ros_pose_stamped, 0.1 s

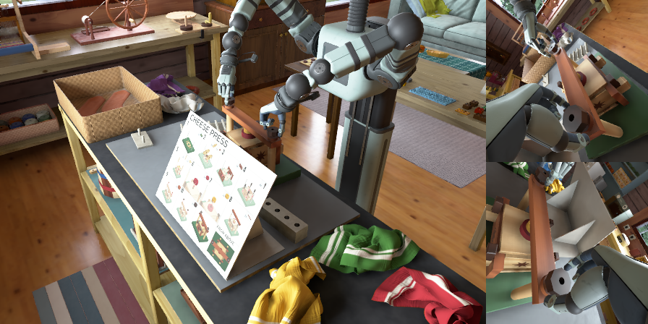R 497 -133 1037, 0 0 -100, 72 69 0, 31, tips 13 9 104, 13 70 105, 5 37 62, -8 34 55. L 497 137 1036, 0 0 -100, -21 98 0, 32, tips 12 -9 104, 12 -70 105, 5 -37 62, -9 -34 55. Base. Camera 1144 1017 1633, -44 -71 -55, -85 52 0
right_pose: {position: {x: 0.4973, y: -0.1334, z: 1.0366}, orientation: {x: -0.391, y: -0.920, z: 0.000, w: 0.001}}
right_gripper: {position: 0.0314}
right_thumb: {thumb_x: 0.0129, thumb_y: 0.0092, thumb_z: 0.1043}
right_index: {index_x: 0.0126, index_y: 0.0697, index_z: 0.1054}
right_middle: {middle_x: 0.0054, middle_y: 0.0367, middle_z: 0.0622}
right_ring: {ring_x: -0.0084, ring_y: 0.0338, ring_z: 0.0552}
left_pose: {position: {x: 0.4972, y: 0.1370, z: 1.0357}, orientation: {x: 0.107, y: -0.994, z: 0.001, w: 0.001}}
left_gripper: {position: 0.0319}
left_thumb: {thumb_x: 0.0121, thumb_y: -0.0088, thumb_z: 0.1045}
left_index: {index_x: 0.0121, index_y: -0.0697, index_z: 0.1052}
left_middle: {middle_x: 0.0053, middle_y: -0.0369, middle_z: 0.0625}
left_ring: {ring_x: -0.0088, ring_y: -0.0341, ring_z: 0.0554}
base: {forward: 0.0000, left: 0.0000, turn_left: 0.000}

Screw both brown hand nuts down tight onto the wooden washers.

right_pose: {position: {x: 0.4979, y: -0.1327, z: 1.0368}, orientation: {x: -0.160, y: -0.987, z: -0.003, w: 0.000}}
right_gripper: {position: 0.0309}
right_thumb: {thumb_x: 0.0127, thumb_y: 0.0095, thumb_z: 0.1044}
right_index: {index_x: 0.0123, index_y: 0.0705, index_z: 0.1054}
right_middle: {middle_x: 0.0054, middle_y: 0.0366, middle_z: 0.0621}
right_ring: {ring_x: -0.0085, ring_y: 0.0338, ring_z: 0.0553}
left_pose: {position: {x: 0.4990, y: 0.1363, z: 1.0357}, orientation: {x: 0.336, y: -0.942, z: 0.002, w: 0.003}}
left_thumb: {thumb_x: 0.0122, thumb_y: -0.0088, thumb_z: 0.1045}
left_index: {index_x: 0.0122, index_y: -0.0695, index_z: 0.1052}
left_middle: {middle_x: 0.0054, middle_y: -0.0369, middle_z: 0.0619}
left_ring: {ring_x: -0.0084, ring_y: -0.0341, ring_z: 0.0547}
base: {forward: 0.0000, left: -0.0001, turn_left: 0.000}
